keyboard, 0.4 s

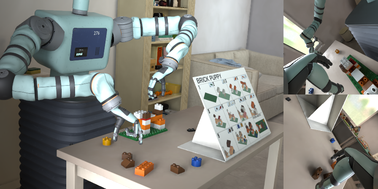R -26 399 1115, 0 100 -1, 97 0 -23, 50, tips 13 -4 105, 13 82 105, 5 37 62. L 75 306 1391, 0 100 0, 66 0 75, 58, tips 13 -4 104, 18 -75 105, 4 -75 105. Base. Camera 467, 1 22 98, 100 -5 0

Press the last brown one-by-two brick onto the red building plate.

R> f21 w1 x12 thumb 0 9 0 index 0 -11 0 L> x1
